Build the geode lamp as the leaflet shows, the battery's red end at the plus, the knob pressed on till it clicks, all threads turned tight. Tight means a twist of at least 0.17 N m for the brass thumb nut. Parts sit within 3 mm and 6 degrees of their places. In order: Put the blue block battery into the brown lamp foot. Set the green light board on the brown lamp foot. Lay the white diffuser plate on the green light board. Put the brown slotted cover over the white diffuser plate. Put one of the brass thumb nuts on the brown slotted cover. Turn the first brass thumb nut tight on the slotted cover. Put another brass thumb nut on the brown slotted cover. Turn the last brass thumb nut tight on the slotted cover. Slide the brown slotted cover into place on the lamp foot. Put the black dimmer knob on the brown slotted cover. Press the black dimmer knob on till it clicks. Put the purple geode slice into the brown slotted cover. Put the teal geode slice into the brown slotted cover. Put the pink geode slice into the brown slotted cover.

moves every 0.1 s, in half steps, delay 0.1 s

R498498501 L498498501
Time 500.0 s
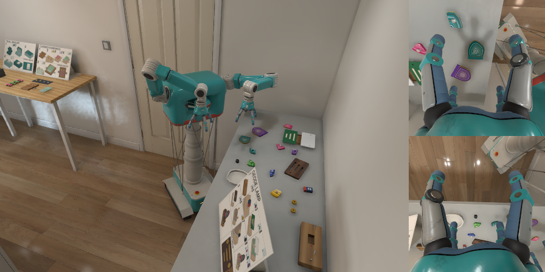C535 R497708583500600499589500546126t500427623i572500623m500572623r428500623e430630596 L569714614500600500411500454126t500573623i573500623m500427623r427500623e613672671

R498494501 L498494501
R500486503e498492497 L500486503e500496500
R500476503e498484497 L500476503e502490499
R498468501e498474497 L498468501e499480498
R498460501e498468497 L498460501e499472498
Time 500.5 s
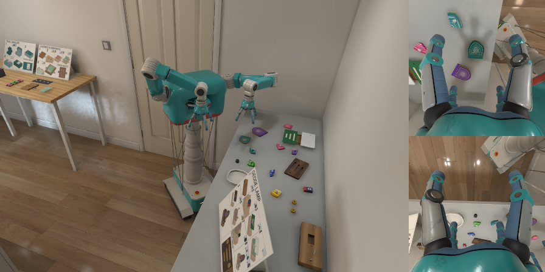C535 R497705583500600499589500546126t500427623i572500623m500572623r428500623e429628596 L569711614500600499411500454126t500573623i573500623m500427623r427500623e613671671

R500450503e496464498 L498450501e499466498
R500448503e496464498 L500448503e499464498
R498454501e498464497 L500454503e499464498
R498454501e498462497 L498454501e499464498
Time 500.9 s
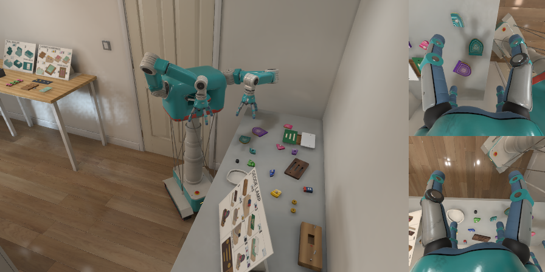C535 R497695584500600499589500546126t500427623i572500623m500572623r428500623e428621595 L569701614500600500411500454126t500573623i573500623m500427623r427500623e613664670

R498456501e499462498 L498456501e499464498
R501456502e499462498 L498456501e500462500
R500460503e500464497 L500460503e500464500
R498456501e499462498 L501456502e500464500
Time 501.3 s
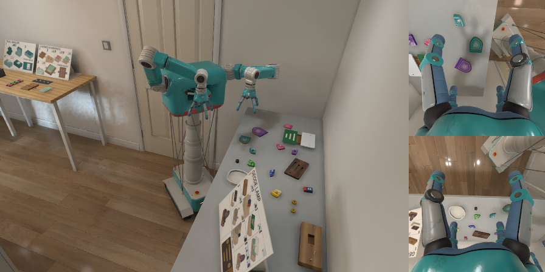C535 R497686583500600499589500546126t500427623i572500623m500572623r428500623e428612595 L569692614500600500411500454126t500573623i573500623m500427623r427500623e612656670

R498458501e499464498 L498458501e500464500
R500460503e500464497 L498460501e500464500
R500458503e499462496 L498458501e500464500
R498456501e498462497 L498454501e500462500
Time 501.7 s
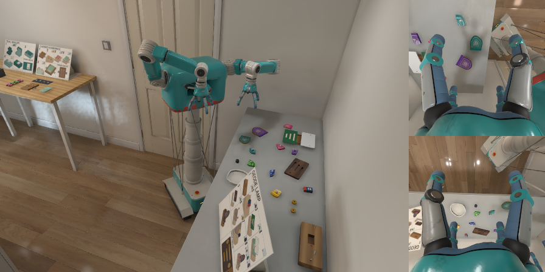C535 R497677584500600500589500546126t500427623i572500623m500572623r428500623e428604595 L569684614500600500411500454126t500573623i573500623m500427623r427500623e612648670

R498456501e498462497 L498456501e500462500
R498458501e500462497 L500458503e500464500
R501456502e500462497 L500458503e500464500
R501456502e499464496 L500458503e500464500
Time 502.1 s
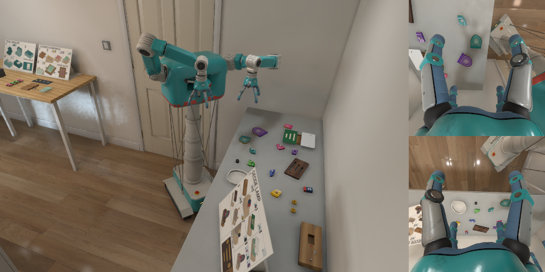C535 R497668583500600500589500546126t500427623i572500623m500572623r428500623e428596594 L569674614500600500411500454126t500573623i573500623m500427623r427500623e612639670

R500456503e498464497 L498456501e499464498
R498458501e498464497 L498458501e499464498
R498460501e499464496 L498460501e500464500
R498458501e498464494 L500456503e500462500
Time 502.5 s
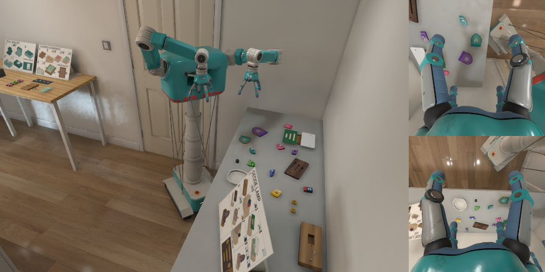C535 R497659583500600499589500546126t500427623i572500623m500572623r428500623e427588593 L569666614500600500411500454126t500573623i573500623m500427623r427500623e612631670

R500456503e498464494 L500454503e500462500
R500460503e498466494 L498460501e502466499
R497468502e498468491 L498470501e502472499
R498478501e498480491 L500478503e502480499
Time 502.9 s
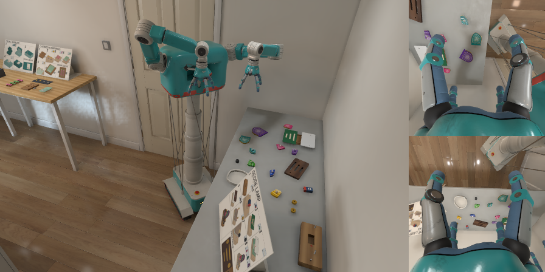C535 R497651583500600499589500546126t500427623i572500623m500572623r428500623e427580592 L569657614500600499411500454126t500573623i573500623m500427623r427500623e612623670

Re498494494
hold
hold
L498494501
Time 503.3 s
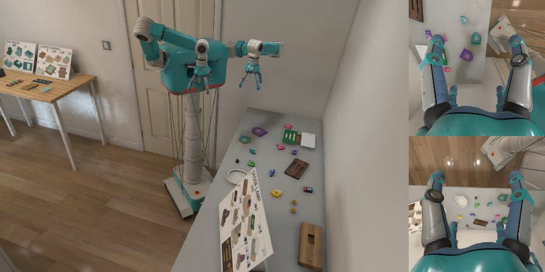C535 R497648583500600499589500546126t500427623i572500623m500572623r428500623e427577591 L569655614500600500411500454126t500573623i573500623m500427623r427500623e612621670

hold
hold
E496511
E487534
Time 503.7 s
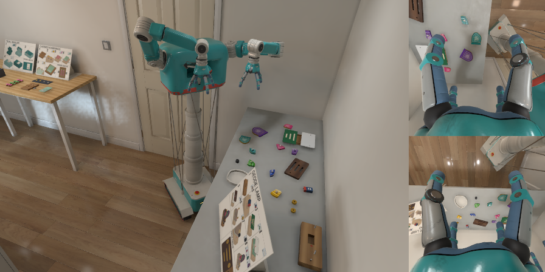C535 R497648583500600500589500546126t500427623i572500623m500572623r428500623e427577591 L569654614500600500411500454126t500573623i573500623m500427623r427500623e612621669

E479555
E478560
E484543
hold
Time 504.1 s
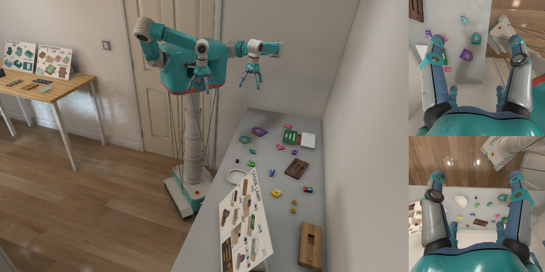C535 R497648583500600499589500546126t500427623i572500623m500572623r428500623e427577591 L569654614500600500411500454126t500573623i573500623m500427623r427500623e612621669

hold
hold
hold
hold
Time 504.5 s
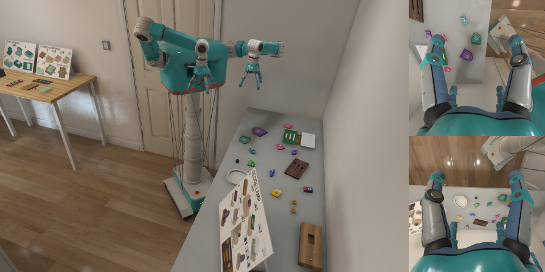C535 R497648583500600499589500546126t500427623i572500623m500572623r428500623e427577591 L569654614500600500411500454126t500573623i573500623m500427623r427500623e612620669

hold
B500500499
B500500490
B500500474
R497496503 B500500457
R494496503 L496496501 B499498445
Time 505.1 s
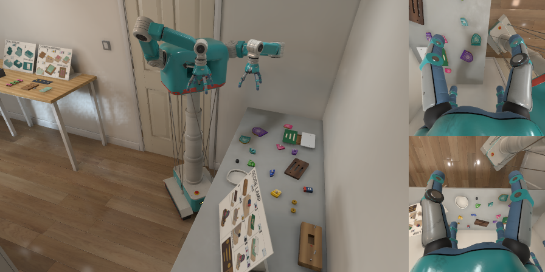C535 R494648583500600500590501543126t500427623i572500623m500572623r428500623e424577593 L567654612500600500410500456126t500573623i573500623m500427623r427500623e612620665

L497498497 B499497439
B500495436
B500493442
B500491454
